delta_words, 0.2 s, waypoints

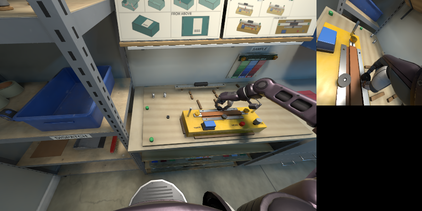R 337 443 374, 0 100 0, -81 0 58, 12, tips 13 22 104, 13 55 105, 6 38 58, -9 35 52, -18 34 47. Base. Camera 546, 0 75 66, 100 0 0

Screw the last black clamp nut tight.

R up 1 tipaway 0 open 5t494497500i507503500m500500499r500500499l500500500 B500501500
